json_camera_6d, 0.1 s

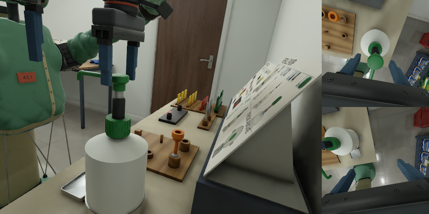R -226 -71 261, -10 94 31, -36 26 -90, 110. L -86 -62 404, -10 95 31, -40 25 -88, 75. Camera 394, 10 -95 -31
{"right": {"position": [-0.226, -0.071, 0.261], "rotation": [0.927, 0.201, -0.318, -0.363, 0.258, -0.895], "gripper": 0.110}, "left": {"position": [-0.086, -0.062, 0.404], "rotation": [0.911, 0.210, -0.354, -0.400, 0.248, -0.882], "gripper": 0.075}}

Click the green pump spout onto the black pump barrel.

{"right": {"position": [-0.226, -0.071, 0.261], "rotation": [0.927, 0.200, -0.318, -0.363, 0.257, -0.896], "gripper": 0.110}, "left": {"position": [-0.085, -0.067, 0.402], "rotation": [0.911, 0.211, -0.354, -0.400, 0.248, -0.882], "gripper": 0.075}}
